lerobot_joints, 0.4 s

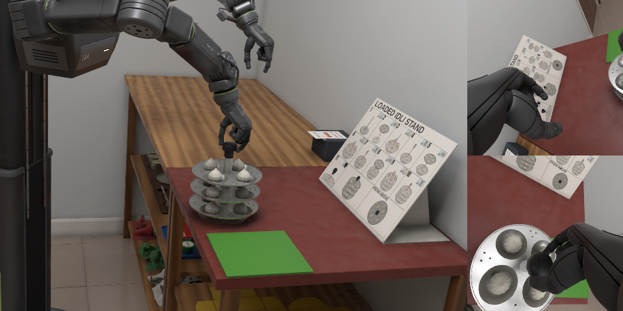R joints 105 19 -124 99 76 -53 82, 512 -32 190, -27 -1 -96, 96 9 -27, 21, tips 12 17 104, 13 62 105, 5 38 53, -8 35 48, -18 35 43. L joints 114 59 -108 119 74 -61 51, 513 191 350, 0 0 -100, -97 26 0, 25, tips 12 -13 104, 13 -65 105, 5 -37 62, -8 -34 56, -18 -33 50. Torso joints 861. Base. Camera 870 -1511 703, -21 92 -33, 96 26 9
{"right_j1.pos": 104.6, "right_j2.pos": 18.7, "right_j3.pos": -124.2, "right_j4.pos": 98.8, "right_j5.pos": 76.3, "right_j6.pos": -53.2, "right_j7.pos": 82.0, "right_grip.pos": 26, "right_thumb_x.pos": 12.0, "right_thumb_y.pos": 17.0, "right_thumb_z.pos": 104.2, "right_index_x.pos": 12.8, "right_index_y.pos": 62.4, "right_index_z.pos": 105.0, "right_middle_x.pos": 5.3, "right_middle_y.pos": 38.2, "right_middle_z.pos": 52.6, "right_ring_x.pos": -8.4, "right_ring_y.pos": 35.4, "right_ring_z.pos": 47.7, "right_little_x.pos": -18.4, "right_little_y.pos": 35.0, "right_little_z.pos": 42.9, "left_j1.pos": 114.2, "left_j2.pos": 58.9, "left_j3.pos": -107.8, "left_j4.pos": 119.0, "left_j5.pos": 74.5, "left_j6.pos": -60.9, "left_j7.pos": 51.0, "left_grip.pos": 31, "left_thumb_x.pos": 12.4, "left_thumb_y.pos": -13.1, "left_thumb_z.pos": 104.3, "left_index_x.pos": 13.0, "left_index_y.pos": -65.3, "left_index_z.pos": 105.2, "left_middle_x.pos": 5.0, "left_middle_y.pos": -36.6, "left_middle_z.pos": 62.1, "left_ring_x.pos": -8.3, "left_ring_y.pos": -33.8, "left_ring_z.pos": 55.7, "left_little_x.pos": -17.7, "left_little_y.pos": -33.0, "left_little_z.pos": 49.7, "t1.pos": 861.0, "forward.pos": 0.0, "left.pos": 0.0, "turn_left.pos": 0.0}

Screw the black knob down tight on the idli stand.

{"right_j1.pos": 103.0, "right_j2.pos": 10.0, "right_j3.pos": -122.8, "right_j4.pos": 91.1, "right_j5.pos": 86.9, "right_j6.pos": -74.8, "right_j7.pos": 136.6, "right_grip.pos": 7, "right_thumb_x.pos": 14.6, "right_thumb_y.pos": 33.4, "right_thumb_z.pos": 101.2, "right_index_x.pos": 14.7, "right_index_y.pos": 46.4, "right_index_z.pos": 101.5, "right_middle_x.pos": 5.3, "right_middle_y.pos": 37.5, "right_middle_z.pos": 53.1, "right_ring_x.pos": -8.4, "right_ring_y.pos": 34.8, "right_ring_z.pos": 48.2, "right_little_x.pos": -18.2, "right_little_y.pos": 35.1, "right_little_z.pos": 42.9, "left_j1.pos": 114.2, "left_j2.pos": 58.9, "left_j3.pos": -107.8, "left_j4.pos": 118.8, "left_j5.pos": 74.5, "left_j6.pos": -60.9, "left_j7.pos": 50.9, "left_grip.pos": 31, "left_thumb_x.pos": 12.3, "left_thumb_y.pos": -13.2, "left_thumb_z.pos": 104.3, "left_index_x.pos": 13.0, "left_index_y.pos": -64.7, "left_index_z.pos": 105.2, "left_middle_x.pos": 5.1, "left_middle_y.pos": -36.7, "left_middle_z.pos": 62.1, "left_ring_x.pos": -8.4, "left_ring_y.pos": -33.8, "left_ring_z.pos": 54.8, "left_little_x.pos": -17.5, "left_little_y.pos": -32.9, "left_little_z.pos": 49.8, "t1.pos": 860.9, "forward.pos": -0.1, "left.pos": 0.0, "turn_left.pos": 0.0}
